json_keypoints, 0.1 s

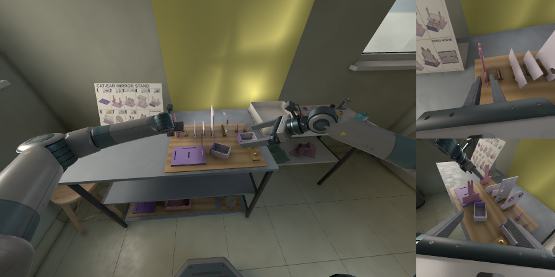R 601 -218 178, 45 65 -62, 82 -57 0, 128. L 779 150 80, 70 1 -71, 2 -100 0, 24. Base. Head -3 42. Camera 139 -6 590, 74 -4 -67, -5 -100 0
{"right": {"points": [546.7, -295.3, 251.9, 539.6, -175.4, 178.0, 661.4, -259.6, 178.1]}, "left": {"points": [694.8, 148.5, 164.9, 779.9, 128.2, 79.9, 778.9, 172.3, 79.8]}, "base": [0.0, 0.0, 0.000], "head": [-0.053, 0.733]}

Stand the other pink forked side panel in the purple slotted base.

{"right": {"points": [546.7, -295.1, 252.1, 539.7, -175.3, 178.1, 661.4, -259.4, 178.2]}, "left": {"points": [716.4, 149.1, 142.6, 801.6, 128.7, 57.7, 800.6, 172.9, 57.6]}, "head": [-0.051, 0.734]}
